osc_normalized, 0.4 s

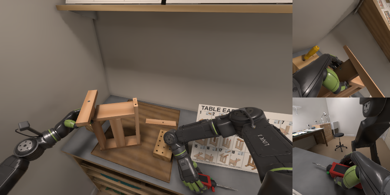R 236 -301 29, -32 -62 -72, -93 36 11, 36, tips 16 20 124, 21 72 126, 4 71 126, -13 70 122, -28 68 110. L 514 139 252, -1 -100 0, -100 1 -1, 53, tips 16 -14 124, 21 -82 125, 4 -82 125, -12 -82 122, -27 -77 109. Base. Head -13 38. Camera 107 -18 639, 77 -17 -61, -22 -98 0

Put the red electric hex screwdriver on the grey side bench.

[0.000, 0.000, 0.000, 0.000, 0.000, 0.000, -0.29, -0.005, -0.165, 0.023, 0.001, 0.129, 0.004, -0.002, 0.107, 0.005, 0.001, 0.095, 0.004, 0.001, 0.103, 0.001, 0.000, 0.000, 0.000, 0.000, 0.000, 0.000, 0.20, 0.000, 0.000, 0.000, 0.000, 0.000, 0.000, 0.000, 0.000, 0.000, 0.000, 0.000, 0.000, 0.000, 0.000, 0.000, 0.000, 0.000, 0.000, 0.000, 0.000]
